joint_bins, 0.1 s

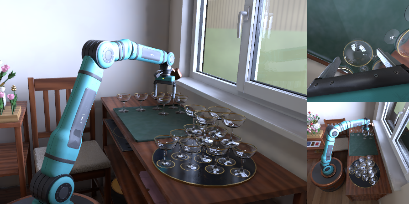R joints -71 23 78 0 79 -9, 335 775 886, 0 0 -100, -98 18 0, 110. Base. Camera 743 -934 1295, -26 93 -25, 96 28 3

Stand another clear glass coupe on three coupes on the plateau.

128 128 129 128 126 128 255 128 128 128
